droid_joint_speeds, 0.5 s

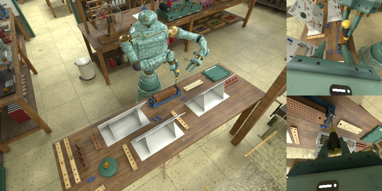R joints 82 0 -78 94 91 -100 70, 439 140 241, 25 33 -91, -78 62 1, 33. L joints 35 69 -29 111 -82 65 -95, 464 243 272, 29 -80 -53, -92 -9 -37, 52. Torso joints 349. Base. Camera 1501 -458 1279, -65 16 -74, 30 95 -6

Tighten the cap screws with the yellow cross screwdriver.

[0.07, -0.06, -0.08, -0.01, -0.02, -0.09, 0.45, 0.86, 0.00, 0.00, 0.00, 0.00, 0.00, 0.00, 0.00, 0.52, 0.000, 0.000, 0.000, 0.000]
